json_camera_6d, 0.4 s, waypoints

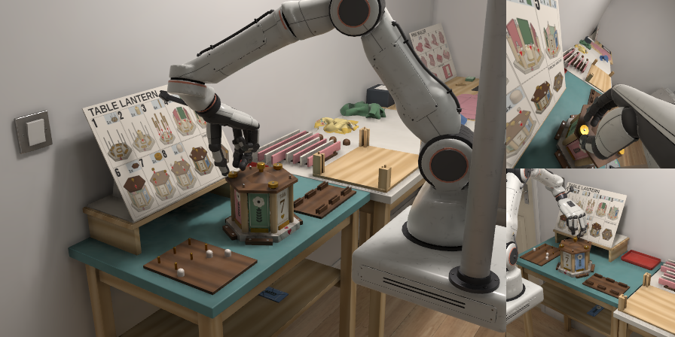R -55 -9 1554, 7 92 38, 68 -32 65, 30, tips 21 41 176, 34 92 178, 9 92 178, -14 57 94, -31 56 85. Base. Camera 720, -3 -93 -35
{"arm": {"position": [-0.055, -0.009, 1.554], "rotation": [-0.726, -0.216, 0.652, 0.684, -0.325, 0.654], "gripper": 0.030, "thumb": [0.021, 0.041, 0.176], "index": [0.034, 0.092, 0.178], "middle": [0.009, 0.092, 0.178], "ring": [-0.014, 0.057, 0.094], "little": [-0.031, 0.056, 0.085]}, "base": [0.000, 0.000, 0.000]}

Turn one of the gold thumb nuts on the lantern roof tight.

{"arm": {"position": [-0.054, 0.009, 1.562], "rotation": [-0.726, -0.216, 0.653, 0.684, -0.325, 0.653], "gripper": 0.030, "thumb": [0.021, 0.041, 0.177], "index": [0.034, 0.093, 0.178], "middle": [0.009, 0.092, 0.178], "ring": [-0.014, 0.057, 0.094], "little": [-0.030, 0.056, 0.085]}, "base": [0.000, 0.000, 0.000]}
